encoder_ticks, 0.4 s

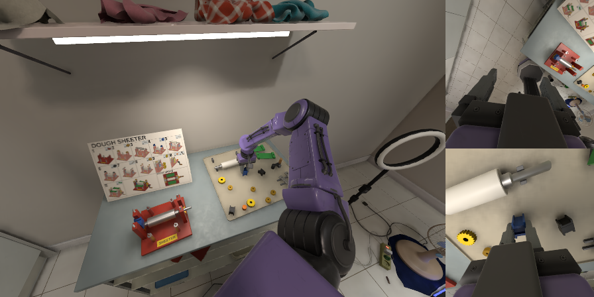R joints 129 52 -5 86 -33 -44 30, 443 -533 41, 0 0 -100, -47 -88 0, 25. L joints 154 18 15 67 14 -111 42, 550 301 475, 0 0 -100, 0 -100 0, 94. Torso joints 795. Base. Head -42 42. Camera 112 -56 718, 55 -50 -67, -67 -74 0
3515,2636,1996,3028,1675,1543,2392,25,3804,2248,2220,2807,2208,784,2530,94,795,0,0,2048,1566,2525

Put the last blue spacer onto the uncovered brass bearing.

3573,2629,1965,3052,1683,1520,2400,0,3805,2248,2220,2809,2207,785,2530,94,796,0,0,2048,1566,2525
